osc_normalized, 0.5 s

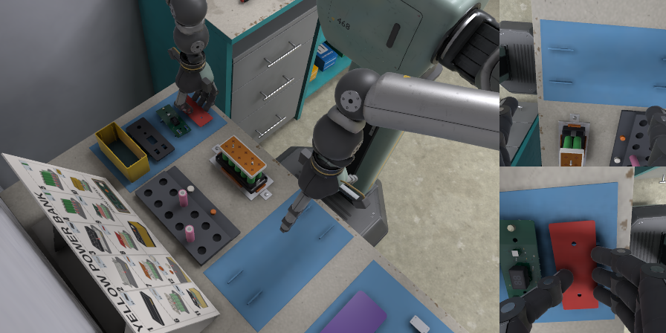R 391 -266 25, 1 0 -100, -100 0 -1, 18, tips 0 -19 144, 23 17 146, 0 17 146, -23 17 146. L 441 159 157, -1 0 -100, 100 -1 -1, 126, tips 0 75 145, 23 -101 131, 0 -74 147, -23 -103 129. Base. Camera 853 336 968, -40 -34 -85, -72 69 6

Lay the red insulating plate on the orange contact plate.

[0.001, 0.004, 0.068, 0.000, 0.000, 0.000, 0.40, 0.000, -0.061, 0.006, 0.000, 0.057, 0.008, 0.000, 0.065, 0.007, 0.000, 0.061, 0.006, 0.000, 0.000, 0.000, 0.000, 0.000, 0.000, -1.00, 0.000, 0.000, 0.000, 0.000, 0.000, 0.000, 0.000, 0.000, 0.000, 0.000, 0.000, 0.000, 0.000, 0.000, 0.000]
